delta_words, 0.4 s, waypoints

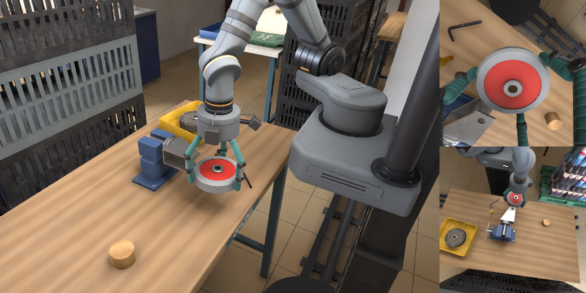R 6 535 665, 0 100 0, 73 0 -68, 122. Base. Camera 649, 1 55 83, 100 -2 0

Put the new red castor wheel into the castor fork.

R left 28 away 21 tipaway 0 close 12 B500500500
